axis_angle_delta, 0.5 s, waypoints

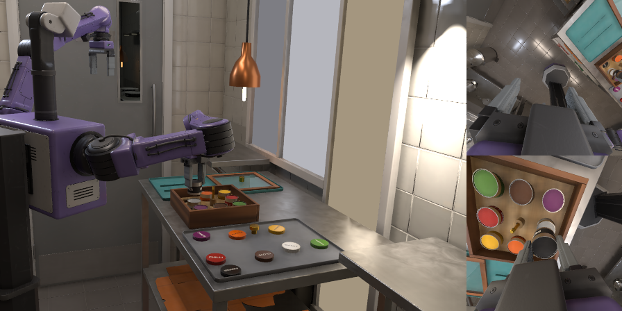R 477 -208 119, -1 -1 -100, -99 15 1, 49. L 499 309 472, 0 0 -100, 0 -100 0, 94. Base. Camera -670 -1158 561, 80 55 -22, 57 -82 4

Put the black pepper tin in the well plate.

right position: 3.3 5.6 -3.5; rotation: 0.52 -0.63 0.58 0.9; gripper: 4.0
left position: 0.0 0.0 0.0; rotation: -0.80 0.60 -0.08 0.1
base: 0.0 0.0 0.0
